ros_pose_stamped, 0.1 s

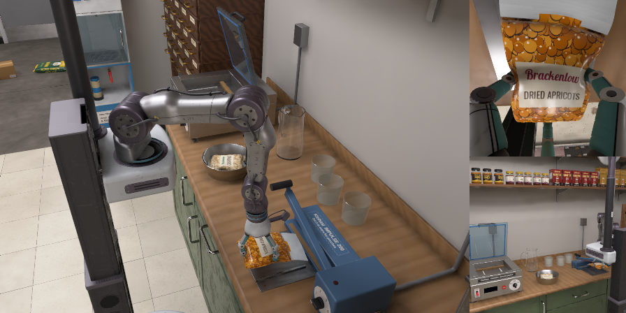R 345 -172 64, 8 -5 -100, -50 -86 0, 84, tips 0 -49 123, 48 28 123, -37 21 123. Camera 0 -934 939, 28 79 -55, 94 -33 0
pose: {position: {x: 0.3448, y: -0.1723, z: 0.0644}, orientation: {x: 0.964, y: -0.260, z: 0.044, w: 0.013}}
gripper: {position: 0.0845}
thumb: {thumb_x: 0.0000, thumb_y: -0.0489, thumb_z: 0.1230}
index: {index_x: 0.0483, index_y: 0.0279, index_z: 0.1228}
middle: {middle_x: -0.0366, middle_y: 0.0211, middle_z: 0.1229}

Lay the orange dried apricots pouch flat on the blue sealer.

pose: {position: {x: 0.3447, y: -0.1722, z: 0.0649}, orientation: {x: 0.965, y: -0.260, z: 0.045, w: 0.014}}
gripper: {position: 0.0675}
thumb: {thumb_x: 0.0000, thumb_y: -0.0411, thumb_z: 0.1230}
index: {index_x: 0.0353, index_y: 0.0204, index_z: 0.1238}
middle: {middle_x: -0.0270, middle_y: 0.0157, middle_z: 0.1223}
